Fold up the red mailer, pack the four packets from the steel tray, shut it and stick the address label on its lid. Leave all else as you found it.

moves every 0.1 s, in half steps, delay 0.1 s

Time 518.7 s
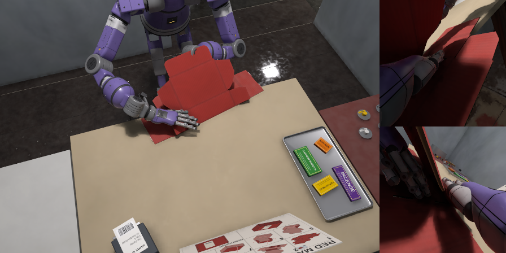C559 R481775417534594497593466485030t553604575i526643597m505653602r482645597e394742475 L491779455498599484512516598029t555396574i526358599m504346602r482357598e551767525

Rt508495503
Rt506496503
Rt507496503 Li499503502m510528522
Rt504497503 Lr500501501
Li500502501
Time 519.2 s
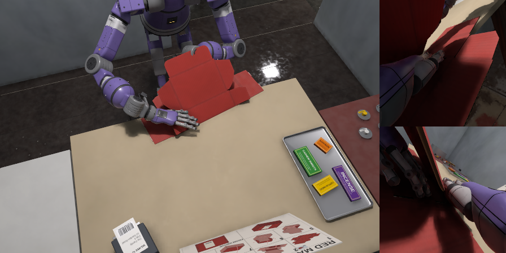C559 R481775417534594497593466485029t552604574i526643597m505653602r482645597e394742475 L491779455498599484512516598029t555396574i526358597m504346601r483356598e551767525

R498522501 Li500502502m509529523
Rt503497504 Lr500501502
Li500502503
Rt502498504 Li500502503
Rt500498503 Lm509530523r499500501
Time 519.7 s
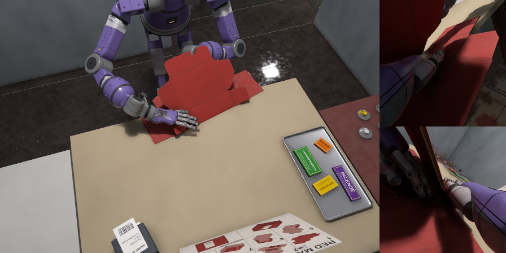C559 R481775418534594497593466485028t551605574i526643597m505653602r482645597e394742475 L491779455499599484511516598030t555396574i526358597m504345600r483355597e551767525

Rt500498504 Li501502503
Rt503496504 Lr499501501
Rt503496505 Li501503504
Rt504495505 Lm509530523r499502502
Li501502503r499501500
Li501501502
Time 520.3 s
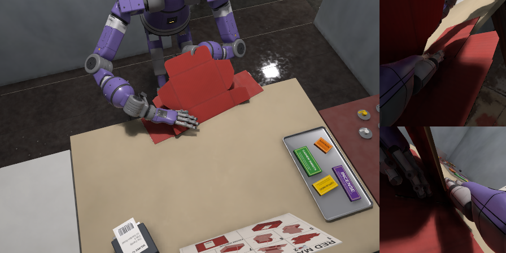C559 R481775418535594497593465486027t550606574i526643597m505653602r482645597e394742475 L491779455498599484511516598029t555396574i526358598m505346601r483356599e551767525

Lr499500499
Rt504496504 Li501501501r499500499
Lr499500499
Rt503497504 Li501501501r499500498
Rt503497504 Lr499500498
Rt502497504 Lr499499497
Li501501500r499498496
Li501500500r499498495
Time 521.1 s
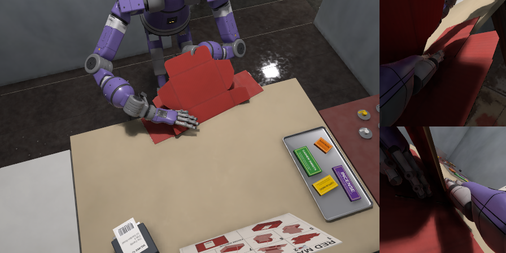C559 R481775418535594497593465486027t549606574i526643597m505653602r482645597e394742475 L491779455499599484511516598030t555396574i527357597m505346601r483355598e551767525

Rt502497504 Li501501501r499497494
Lr499497493
Lr500501501
Rt501498504
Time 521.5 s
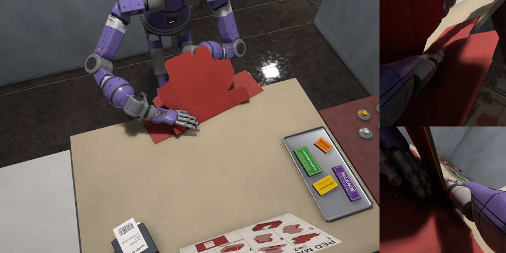C559 R481775418535594497593465486027t549606574i526643597m505653602r482645597e394742475 L491779455498599484511516598030t555396574i527356596m505345600r482353592e551767525

Li500502502m508531524
Lr501502504
hold
Rt502497503 Lr500501501
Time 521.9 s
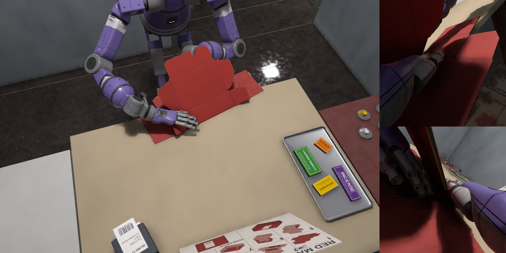C559 R481775418534594496593465486027t547606575i526643597m505653602r482645597e394742475 L491779455498599484511516598030t555396574i527357597m505345600r482355596e551767525

Rt505496503 Lr500501501
Rt503497503
Rt506497503
hold
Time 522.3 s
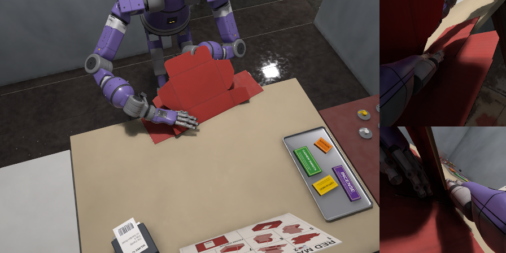C559 R481775418534594496593465486027t546606574i526643597m505653602r482645597e394742475 L491779455498599484511516598030t555396574i527357597m505345600r482355597e551767525

Rt506496503
hold
Rt506495503 Lr501501502
Rt508495503
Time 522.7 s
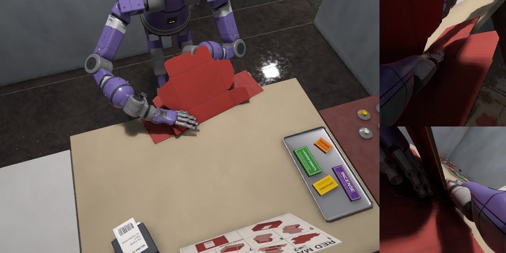C559 R481775418534594496593465486027t546606574i526643597m505653602r482645597e394742475 L491779455498599484511516598030t555396574i527357597m505345600r482355597e551767525

Li500501502
Rt509496503 Lr500501501
Lm507530523
Rt507497503 Li500501501
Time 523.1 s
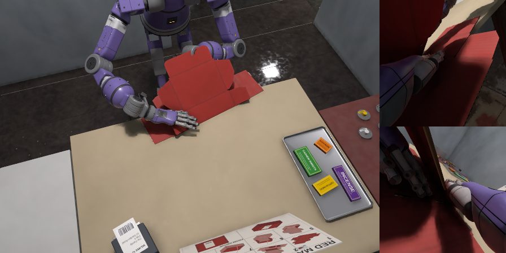C559 R481775417534594497593466485027t546606574i526643597m505653602r482645597e394742475 L491779455498599484511516598030t555396574i527356597m505345600r482355597e551767525

Lr500501500
hold
Rt507496502 Li500501500r501502502
Li500501501
Li500502502r501502503
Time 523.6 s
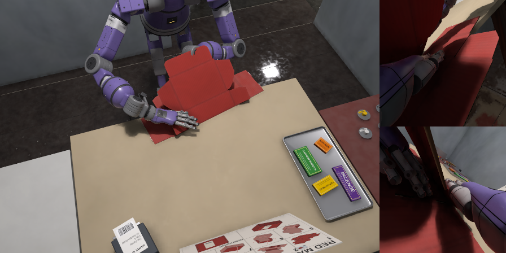C559 R481775417534594496593466485027t547606575i526643597m505653602r482645597e394742475 L491779455498599484511516598030t555396574i527356596m504345600r482355596e551767525

hold
hold
Rt508497502
Lr500502502
Rt507497502
hold
Li499502502
hold
hold
Li500502503m507529523r500502503
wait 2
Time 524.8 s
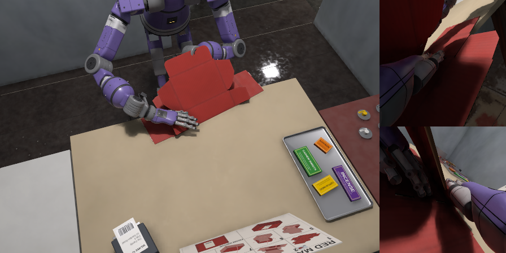C559 R481775417534594496593466485027t546606574i526643597m505653602r482645597e394742475 L491779455498599484511516598030t555396574i526357597m504345600r482355597e551767525

Li500502502r500501501
Li500501501
Rt506497503
Li500502502r501502502
hold
Rt506497503
Rt506496503 Lr501502502
Rt506496503
Rt507496503
Rt510495503
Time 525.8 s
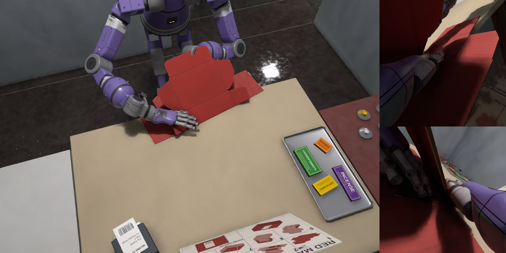C559 R481775417534594496593466485027t548606574i526643597m505653602r482645597e394742475 L491779455498599484511516598030t555396574i527357597m504345600r483355597e551767525

Rt510494503
Rt510494503 Lm507528523r500502503
hold
Rt511495503
Rt510495503
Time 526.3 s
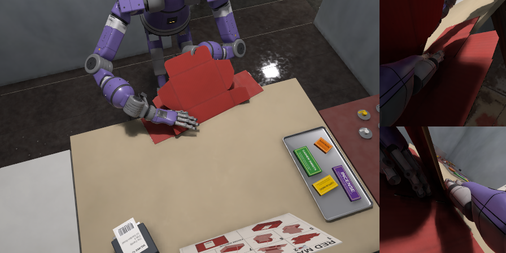C559 R481775417534594497593466485028t548606575i526643597m505653602r482645597e394742475 L491779455498599484511516598030t555396574i527356596m504345600r482355597e551767525

Rt509496502 Lr501503503
Li501502503m508529523
Lr500503502
hold
Li500503503m507530523
Rt508496502 Li500504504
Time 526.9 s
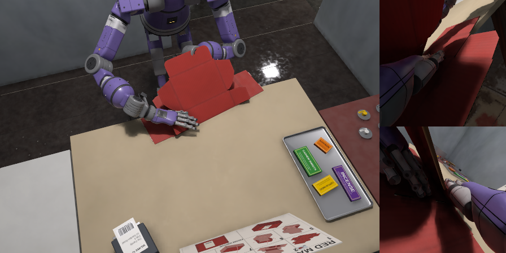C559 R481775417534594497593466485027t548606574i526643597m505653602r482645597e394742475 L491779455498599484511516598030t555396574i527356597m504345600r482355597e551767525

Li500503503r500501502
Li500502502
Rt508497502 Lr501502502
Rt508497502 Lr501502503
Rt507497502 Li500502502m507529523
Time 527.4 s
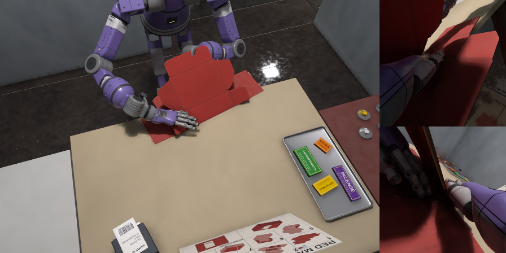C559 R481775417534594497593466485027t547606574i526643597m505653602r482645597e394742475 L491779455498599484511516598030t555396574i527357597m504346601r482355597e551767525

Rt507496502
Lm507528523r500502502
Lr500503503
Rt508497502 Lr500503502
Rt508496502
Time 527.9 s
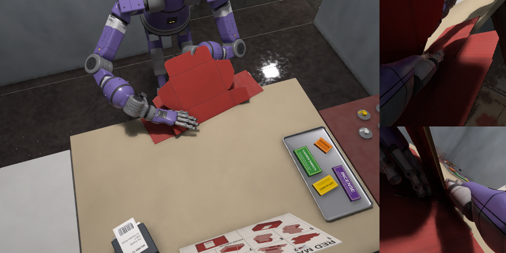C559 R481775417534594496593466485027t546606574i526643597m505653602r482645597e394742475 L491779455499599484511516598030t555396574i527357597m504345600r482355597e551767525

Rt507497502 Lm508529523
Lr500503504
Rt507497503 Lm507530523
hold
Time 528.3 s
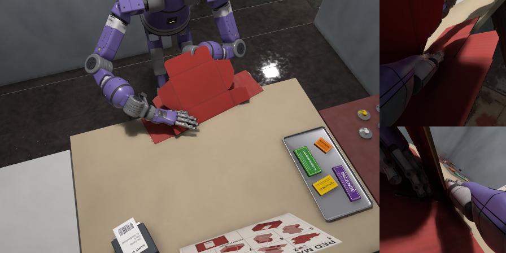C559 R481775417534594496593466485027t547606574i526643597m505653602r482645597e394742475 L491779455498599484511516598030t555396574i527357597m504345600r482355597e551767525

Lr500502502
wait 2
Rt506496503
Rt507496503
R499498498497498510500
R500468494500498516500 Li500501502
R504448478499500518500t507496502
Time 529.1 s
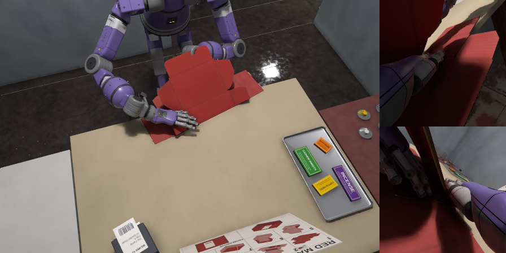C559 R480775417533594497593467486027t548606575i526643597m505653602r482645597e394741475 L491779455498599484511516598030t555396574i527357597m504346601r482355597e551767525

R509444459500504516500
R515454442501508513500 Li500503503
R522468433500510508500t501501499 Lm508529523r501502503
R523484428501506504500t500502498
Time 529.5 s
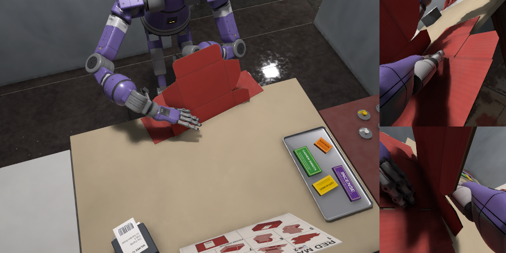C559 R482764411522598497596478483031t555602577i526643597m505653602r482645597e400734467 L491779455499599484512516598030t555396574i527356597m504346601r482355597e551767525

R523500428501502504500t500502498 Li501501501
R519504445 Lr500502502
Lr500501501
R500504494t501500500 Li500502502
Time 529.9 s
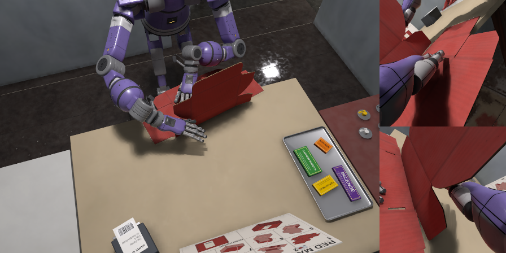C559 R487762398519598497596481481029t556604575i526643597m505653602r482645597e413730461 L491779455498599484511516598030t555396574i527356597m505346601r483355598e551767525

Lm507529523r500502502
R501504496t501500500
Rt499500500
R500502506500496500500
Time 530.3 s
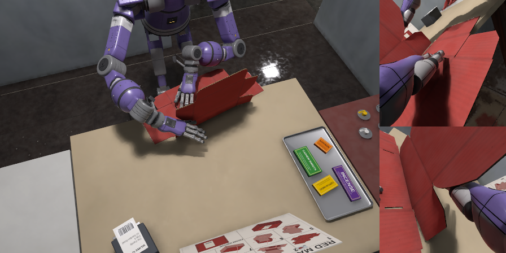C559 R487762397519598497596481481030t557604574i526643597m505653602r482645597e413729460 L491779455498599484511516598030t555396574i527357597m505345600r483355597e551767525

R499500533499488498500e475504508
R499502558499480496500
R489514565499478496500t499501500
R482526561502480494500 Li499502502
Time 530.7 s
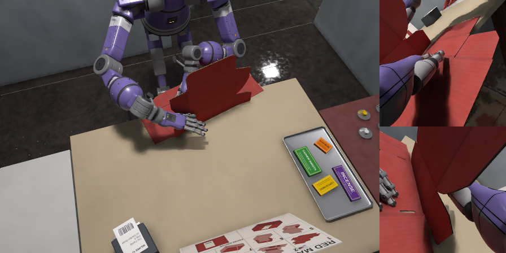C559 R487762406521598497597479490029t555604574i526643597m505653602r482645597e409731462 L491779455498599484511516598030t555396574i527357597m504345600r483355597e551767525

R480540551502486492500t500501500
R484548537501490490500t501500500
R488550522501496488500t499500500 Lr500502502
R494548513501498490500t501499500
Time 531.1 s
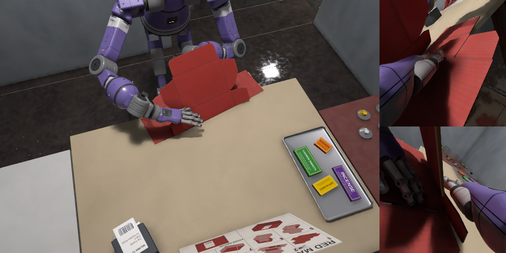C559 R483770416527596500596473499029t555604574i526643597m505653602r482645597e402737468 L491779455498599484511516598030t555396574i527357597m504345600r483355597e551767525

R497544505500500492500t497501501
R499538504500500494500t500499502 Li500502503
R498530499t501498503
R498522499t502498503
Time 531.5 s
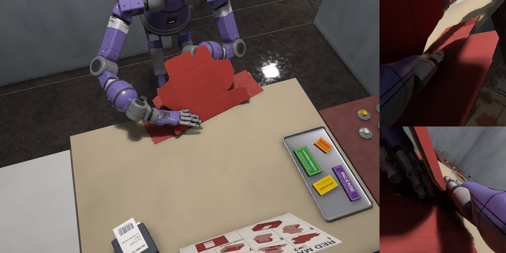C559 R483775417534594500594466498026t551607572i526643597m505653602r482645597e400742472 L491779455498599484512516598030t555396574i527356597m504345600r482355597e551767525

Rt504496503 Li500502502r500502503
Rt506496504 Li500501501
Rt504496504
Rt505496504 Li500502502r499502502
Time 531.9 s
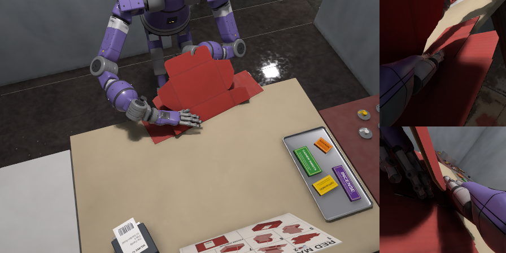C559 R483775417534594501594466498027t553606572i526643597m505653602r482645597e400742472 L491779455498599484512516598030t555396574i527356596m504345600r482355597e551767525

Rt504495504 Lr499501501
Rt505495505 Lr499501502
Rt507494505 Lr500502503
Rt508493505 Lr500502502
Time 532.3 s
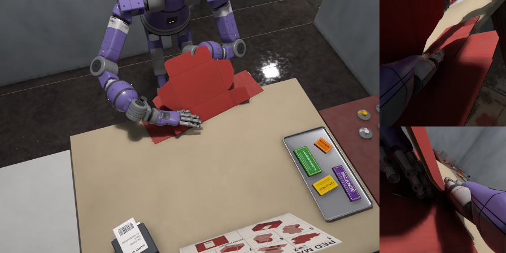C559 R484775417534594501594466498027t550606573i526643597m505653602r482645597e400742472 L491779455498599484512516598030t555396574i527356596m504345600r482355597e551767525

Rt508493505 Li500502503r500504504
Lr500502502
Rt512493504
Rt513493504 Li500501501r500501500
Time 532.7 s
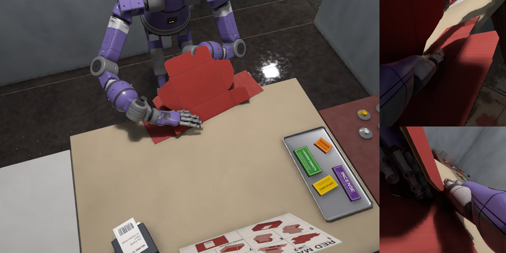C559 R484775417533594502594467497028t549605574i526643597m505653602r482645597e401742472 L491779455499599484512516598030t555396574i527357597m505346601r482356598e551767525

Rt514493504 Lr500501500
Rt514493504 Lr500501500
Rt513493504 Lr500501500
Lr500501499
Rt511493503
Rt512492503 Lm507529523r500504501
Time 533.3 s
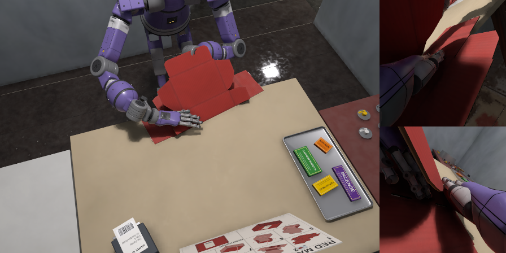C559 R484775417533594502594467497029t554604575i526643597m505653602r482645597e401742472 L491779455499599484512516598030t555396574i527356597m504346601r482355598e551767525

Lr500502500
Rt514492503
Rt515492503 Li500502501
hold
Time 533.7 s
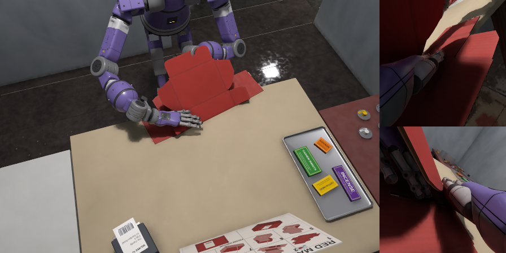C559 R484775417533594502594467497029t553604574i526643597m505653602r482645597e401742471 L491779455498599484512516598030t555396574i527356597m504345600r482356596e551767525

Rt512492504
Li500503503r500501502
Rt511492505 Lm506530523
hold
Lr500501502
hold
Lr500501503
Rt512492503 Lr500501502
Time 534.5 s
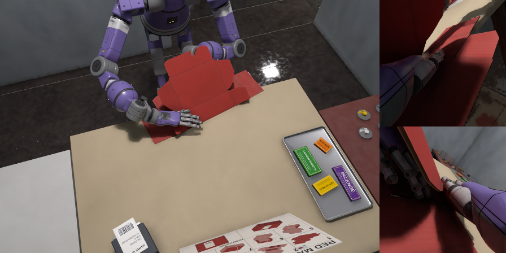C559 R484775417533594502594467497029t555604574i526643597m505653602r482645597e401742471 L491779455498599484512516598030t555396574i527357596m504346600r482356597e551767525

Lm507529523r500502503
Li499502503r500501502
Rt512493503
Rt511493503 Lm506528523r500501501
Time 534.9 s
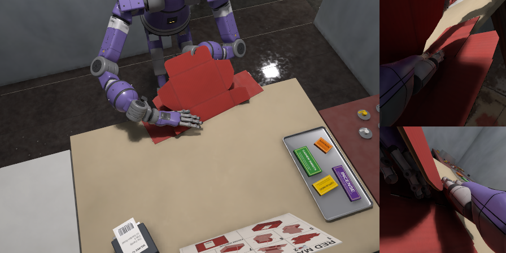C559 R484775417533594502594467497029t554604574i526643597m505653602r482645597e401742471 L491779455498599484512516598030t555396574i527357597m504346600r482355597e551767525

Rt511493504 Li500502502r499500500
Rt511492504 Li500501502m507528523
Lr500501501
Li500502503r501502502
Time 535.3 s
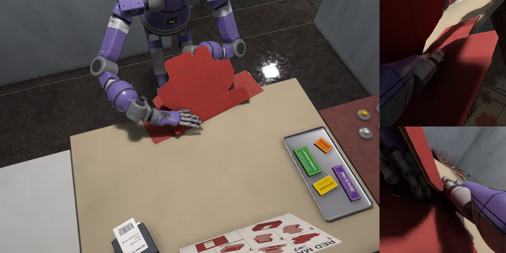C559 R484775417533594502594467497029t554604574i526643597m505653602r482645597e401742472 L491779455498599484512516598031t555396574i526356596m504345600r482354596e551767525

Li500501501m507529524
Rt513491503 Li500502502
Lm507530524
Rt512492503
Rt517490503 Lr500502503
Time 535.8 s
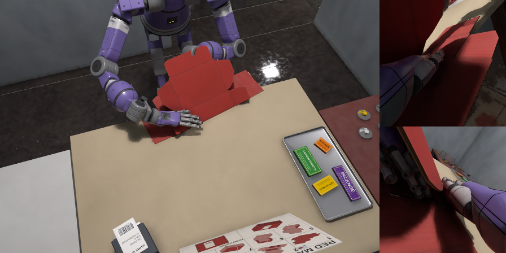C559 R484775416533594502594467496029t553604575i526643597m505653602r482645597e401742471 L491779455498599484512516598031t555396574i526356596m504345600r482354597e552767525

Rt518490503
Rt517491503 Li501502502m507531524r500502502
Rt514492503 Lr501505505
Rt508494504 Li501502503r501504504
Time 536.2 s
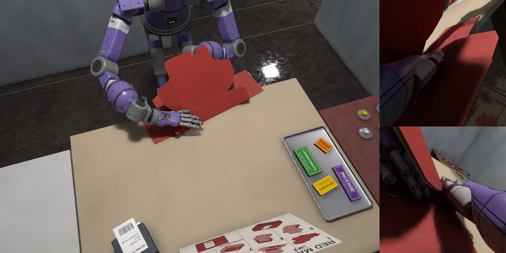C559 R484775416533594502594467496030t557603574i526643597m505653602r482645597e401742471 L491779455498599484512516598030t555396574i527356597m504345600r482355597e552767525

Rt508494504 Lr501502502
Li500502502
Rt509493503
Li500502502
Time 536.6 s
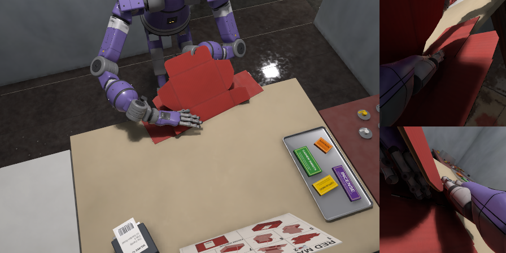C559 R484775417533594502594467497029t555605573i526643597m505653602r482645597e401742472 L491779455498599484512516598030t555396574i527357597m504346601r482355597e552767525

Rt511492504 L498538506526504497500i500501501
R497512503495496505500t514491504 Li500501500
R496486499495496511500t515491504 Li500501500
R499460489494496515500t514492504e497464479 Li500501499
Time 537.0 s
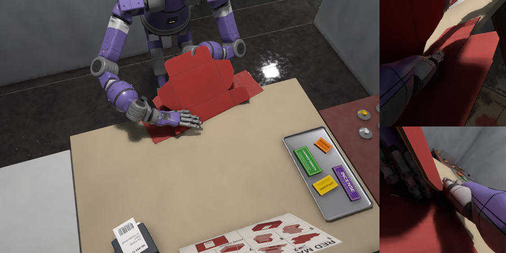C559 R484775417532595502595468497029t552604575i526643597m505653602r482645597e401742471 L491779455498599484511516598029t555396574i527357598m504346601r483355598e551767526

R507444473494500515500t506496503 Li500501499r500501501
R518446455495504511500 Li500500498
R528460443498508508500t497501501 Li501499497
R532476436498508506500t495503500 Li501499496m507529523
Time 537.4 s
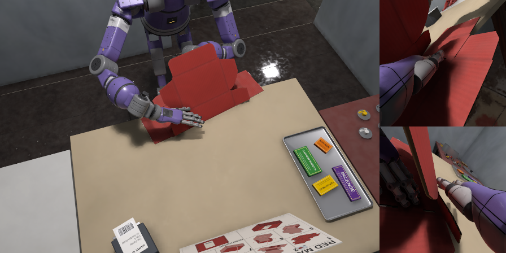C559 R485765412523597500597477497035t562598579i526643597m505653602r482645597e404734465 L491779455498599484511516598029t555396574i527357598m504346601r482355597e551767525

R535494431499504504500t495505496 Li501498495
R531502438499500504500t495505495 Li501498494
R519504461 Li500500499
R506502485 Li499501503
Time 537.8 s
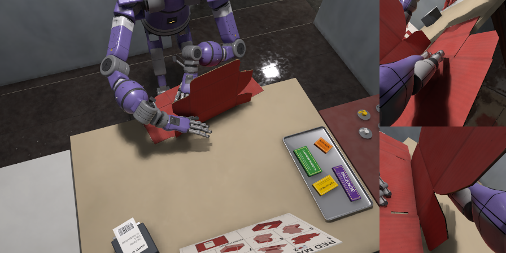C559 R491762399520598500598480494031t557603576i526643597m505653602r482645597e419728459 L491779455498599484511516598031t555396574i528355593m504345600r482355597e551767525

Li499502505m507531524
Li499502504r500502503
Li500501501
Li500501501
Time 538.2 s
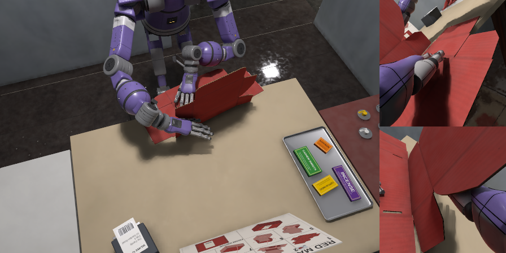C559 R492762398519598499598481494029t555604574i526643597m505653602r482645597e421727458 L491779455498599484511516598031t555396574i527356596m505345600r482355597e551767525

R499506496
Li500501502
R499506496 Lr500503502
hold
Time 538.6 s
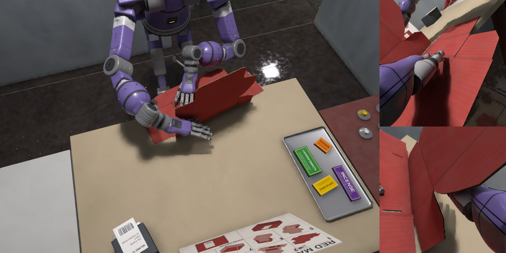C559 R492763398519598499598481494029t555604574i526643597m505653602r482645597e421727458 L491779455498599484511516598030t555396574i527356596m505345600r482355597e551767525

Li499500500r500502501
R499502496 Lr500503503
R479500484 Lr500501502
R449498468
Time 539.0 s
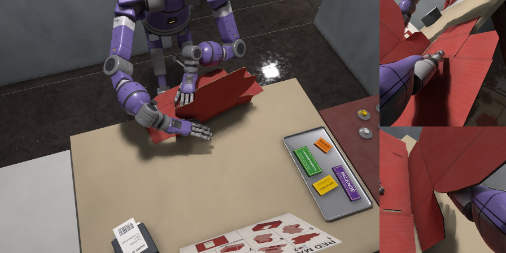C559 R492763397519598499598481494029t555604574i526643597m505653602r482645597e421727458 L491779455498599484511516598031t555396574i527356596m504345600r482355597e551767525

R426498458 L498532506526504497500e496492482
R423498457502502501500 L500524506526502497500i500501501r500502503
R422496460501510502500 L503502505526494497500
R418496466501516504500 L507474506523484498500m506530523r500502502
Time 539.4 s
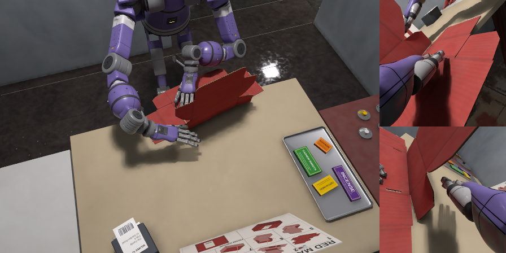C559 R477762389519598499598481493029t555604574i526643597m505653602r482645597e421723457 L491779455499599485510515598030t555396574i526356597m506346601r483355598e552766524

R416496473500520506500 L511450507521480499500r500501500
R419490476500520506500 L516436508517482498500m501523515r500499498e481472445
R426484489500512506500 L532430519515496498500m500512507r500498498e518456449
R431476504500502508500 L549428534513514497500m495489493e548456469
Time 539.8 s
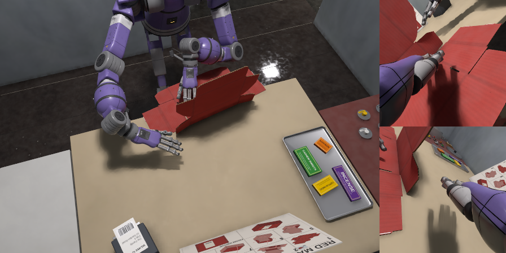C559 R460760384515599497597484479029t555604574i526643597m505653602r482645597e414721457 L493767457500600494497506600015t555396574i526357597m512375623r483356599e547764517

R439470519501494511500 L562436546511528497500m493476484e575452489
R446468523503492511500 L563442550511534497500m493477483e599436500
R450468524503490511500 L568442549511536497500m496486488e616416508
R450468524501490511500 L567442551513536499500m498492492e618404523
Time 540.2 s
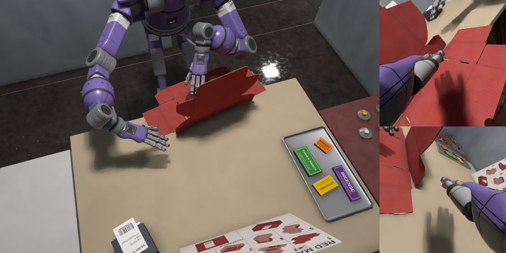C559 R448754387508600499598491483029t555604574i526643597m505653602r482645597e406718459 L506754466502600500516499599027t555396574i526357597m505352608r483355598e562753513

R450468526501490511500 L567442553513536499500e614396539
R450468524503492511500e469476508 L565444552511536499500e594410552
R464478517502494507500 L546460537508526500500e557444542
R483490508 L520480518
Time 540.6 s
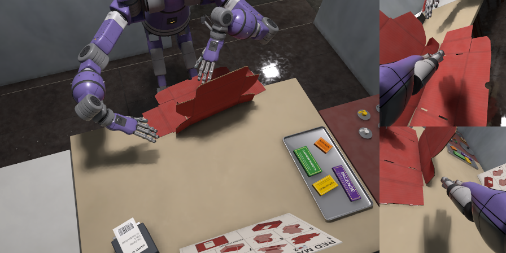C559 R437747392501600500599499489029t555604574i526643597m505653602r482645597e399714461 L519743477504600507540492591030t555396574i526357597m504346602r483355598e584734520

R496500501502498501500 L505496503504504501500
hold
hold
hold
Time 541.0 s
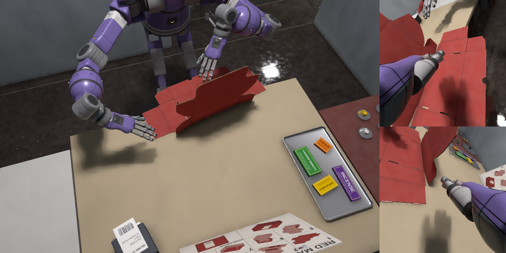C559 R436747393500600501600500491029t555604574i526643597m505653602r482645597e398713461 L520741478504600508543491590030t555396574i526357597m504346602r483355598e587731523

R500500500
hold
R501498502
R501496502
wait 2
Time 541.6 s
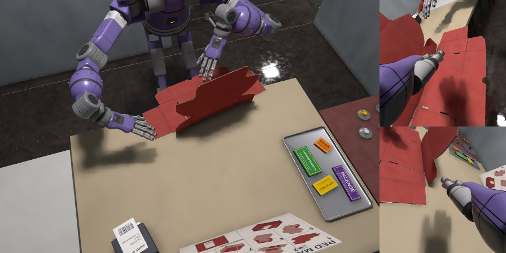C559 R436746393500600501600500491029t555604574i526643597m505653602r482645597e398713461 L520741478504600509543491590030t555396574i526357597m504346602r483355598e587731523

hold
R505502535499508502500 L509508498500498500500
R511504569499516502500 L516514496500496500500
R511504592501522502500 L519518497501494498500
